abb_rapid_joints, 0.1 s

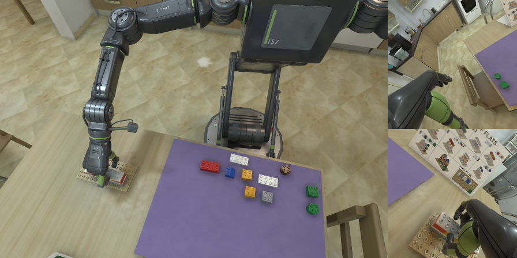R joints 61 77 -77 77 83 -34 8, 520 -536 52, 5 2 -100, 99 -9 5, 20, tips 17 23 105, 18 70 105, 6 45 63, -10 43 56, -22 42 51. L joints 84 67 -54 120 74 -93 48, 446 284 305, 0 0 -100, -100 0 0, 96, tips 15 12 123, 21 -106 124, 4 -106 125, -13 -107 122, -28 -104 102. Torso joints 359. Base. Camera 746 -232 738, -53 -7 -85, -11 99 -1
T_ROB_R: MoveAbsJ [60.6,76.7,-76.7,76.9,82.9,-33.6,7.9], vmax, fine, tool0;
T_ROB_R: g_MoveTo 19.5;
T_ROB_R: Set_thumb [17.4,22.9,105.3];
T_ROB_R: Set_index [17.8,70.0,105.0];
T_ROB_R: Set_middle [6.2,44.8,62.8];
T_ROB_R: Set_ring [-9.8,42.5,55.8];
T_ROB_R: Set_little [-22.0,41.7,50.7];
T_ROB_L: MoveAbsJ [84.1,67.0,-54.5,120.2,74.3,-93.4,47.9], vmax, fine, tool0;
T_ROB_L: g_MoveTo 96.0;
T_ROB_L: Set_thumb [15.0,12.0,123.1];
T_ROB_L: Set_index [21.1,-105.7,124.2];
T_ROB_L: Set_middle [4.0,-106.2,125.3];
T_ROB_L: Set_ring [-12.6,-106.9,121.5];
T_ROB_L: Set_little [-28.1,-104.4,102.2];
Set_torso [358.7];
Set_base [0.0,0.0,0.0];

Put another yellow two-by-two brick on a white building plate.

T_ROB_R: MoveAbsJ [61.7,77.3,-75.9,77.7,82.9,-35.4,7.9], vmax, fine, tool0;
T_ROB_R: g_MoveTo 20.7;
T_ROB_R: Set_thumb [16.4,21.9,105.4];
T_ROB_R: Set_index [16.8,72.0,106.5];
T_ROB_R: Set_middle [6.2,43.3,68.3];
T_ROB_R: Set_ring [-9.8,42.1,59.3];
T_ROB_R: Set_little [-22.0,40.7,53.7];
Set_base [-0.2,0.0,0.0];
